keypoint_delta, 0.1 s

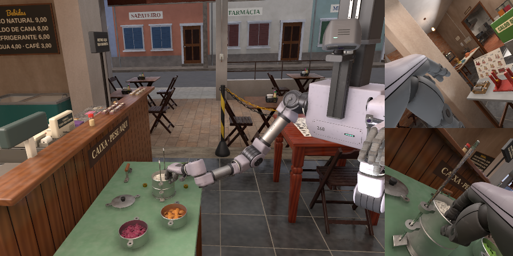R -142 720 1297, -34 89 30, -70 -45 56, 2, tips 16 38 124, 21 56 126, 5 53 124, -12 56 121, -29 51 110. L 421 303 599, -41 82 -40, 62 57 54, 96, tips 15 12 123, 26 -105 124, 5 -106 125, -16 -106 122, -40 -102 103. Base. Camera 1601, -1 31 95, 100 3 0

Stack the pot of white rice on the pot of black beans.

R500501500504502498498498503t500497500i500502499m500503500r500503500l499504500 L500500500500500500500500500 B500500500
